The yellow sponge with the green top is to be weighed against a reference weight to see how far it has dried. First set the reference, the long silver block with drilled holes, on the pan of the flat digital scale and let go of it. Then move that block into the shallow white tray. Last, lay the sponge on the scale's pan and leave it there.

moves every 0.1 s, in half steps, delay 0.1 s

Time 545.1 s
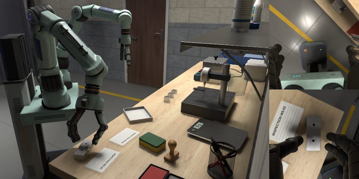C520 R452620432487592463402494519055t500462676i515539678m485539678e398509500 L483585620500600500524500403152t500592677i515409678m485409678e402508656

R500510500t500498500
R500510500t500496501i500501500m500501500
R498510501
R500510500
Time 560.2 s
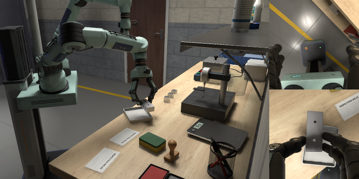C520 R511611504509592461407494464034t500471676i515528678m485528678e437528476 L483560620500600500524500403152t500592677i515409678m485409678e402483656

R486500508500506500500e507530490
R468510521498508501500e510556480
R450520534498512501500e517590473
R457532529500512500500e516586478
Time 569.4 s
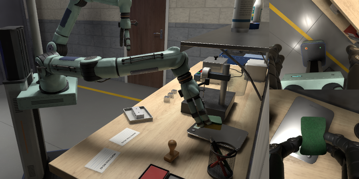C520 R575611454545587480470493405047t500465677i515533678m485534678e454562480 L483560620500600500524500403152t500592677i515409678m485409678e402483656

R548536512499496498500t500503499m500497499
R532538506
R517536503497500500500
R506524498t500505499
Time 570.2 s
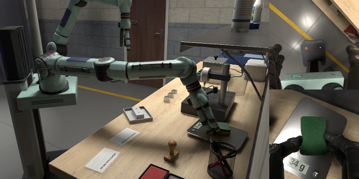C520 R584620456546586480473492404046t500465677i515533678m485534678e467567495 L483560620500600500524500403152t500592677i515409678m485409678e402484656

Rt500503499i500499500m500498500
Rt500495500i500506500m500504500
Rt500489500i500512500m500510500
Rt500489500i500512500m500511500
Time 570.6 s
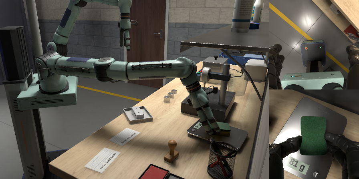C520 R584620456546586480473492404053t500461677i515536678m485537678e467567495 L483560620500600500524500403152t500592677i515409678m485409678e402484656

Rt500491500i500509500m500509500
Rt500496500i500504500m500504500
Rt500499500i500501500
R500498500t500499500i500501500m500501500
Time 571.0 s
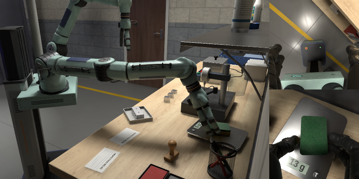C520 R584621456546586480473492404073t500452677i515546678m485547678e467567495 L483560620500600500524500403152t500592677i515409678m485409678e402484656

R491484501t500496500i500504500m500504500
R479466505t500494500i500506500m500506500
R467454509
R459450515e449480436
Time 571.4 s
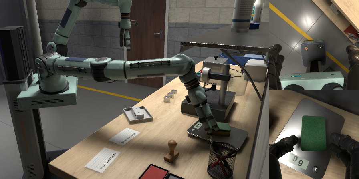C520 R581616457546586480473492404081t500447677i515550678m485551678e463566490 L483560620500600500524500403152t500592677i515409678m485409678e402484656

R454452519
R446456522
R438458528
R432460532
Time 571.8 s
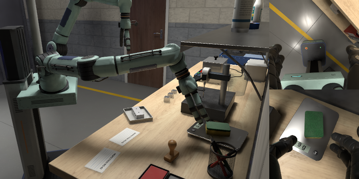C520 R571606461547586479473492404084t500446677i515552678m485552678e452561477 L483560620500600500524500403152t500592677i515409678m485409678e402483656

R429462535e440472455
R428464537e445476461
R439472532
R456478525
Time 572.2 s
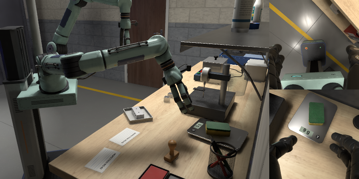C520 R556599468547586479473492404084t500446677i515552678m485552678e439555467 L483560620500600500524500403152t500592677i515409678m485409678e402484656

R477490512
hold
hold
hold
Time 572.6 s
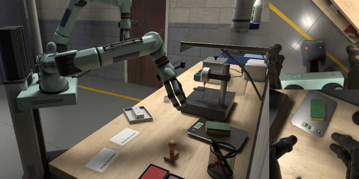C520 R552597470546586480473492404084t500446677i515552678m485552678e434552464 L483560620500600500524500403152t500592677i515409678m485409678e402484656

hold
hold
hold
hold
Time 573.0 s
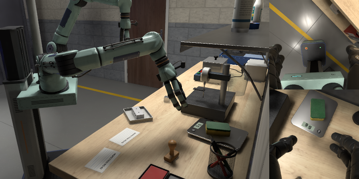C520 R552597470546586480473492404084t500446677i515552678m485552678e434552464 L483560620500600500524500403152t500592677i515409678m485409678e402484656

hold
hold
hold
hold
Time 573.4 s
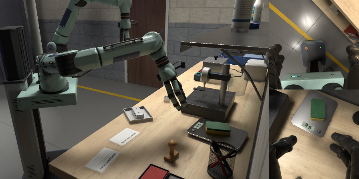C520 R552597470546586480473492404084t500446677i515552678m485552678e434552464 L483560620500600500524500403152t500592677i515409678m485409678e402484656

done
